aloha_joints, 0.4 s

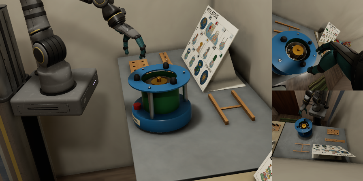R joints 32 -24 25 131 -11 37 34, 398 -56 283, 1 0 -100, 83 -55 1, 60, tips 13 3 104, 20 75 106, 5 75 106. Torso joints 566. Base. Camera 609 -1187 734, -17 87 -46, 99 14 -10
[0.561, -0.411, 0.430, 2.283, -0.184, 0.652, 0.588, 0.74, 0.013, 0.003, 0.104, 0.020, 0.075, 0.106, 0.005, 0.075, 0.106, 0.566, 0.000, 0.000, 0.000]

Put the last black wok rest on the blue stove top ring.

[0.680, -0.405, 0.588, 2.212, -0.272, 0.790, 0.871, 0.75, 0.013, 0.002, 0.105, 0.020, 0.075, 0.106, 0.005, 0.076, 0.106, 0.566, 0.000, 0.000, 0.000]
